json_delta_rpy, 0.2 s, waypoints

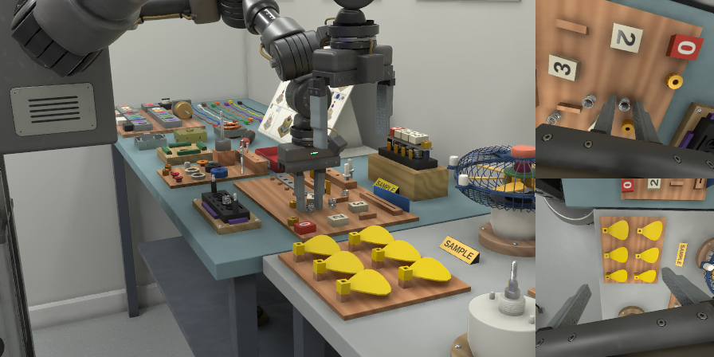R 450 -351 1073, 0 0 -100, 95 31 0, 110. L 487 -73 875, 0 0 -100, -100 -7 0, 27. Base. Camera 69 -1175 1274, 28 92 -28, 95 -30 -3

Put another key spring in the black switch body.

{"right": {"position": {"x": 0.1, "y": 0.1, "z": 0.2}}, "left": {"position": {"x": 0.1, "y": 0.0, "z": -0.2}, "grip": 0.00}}
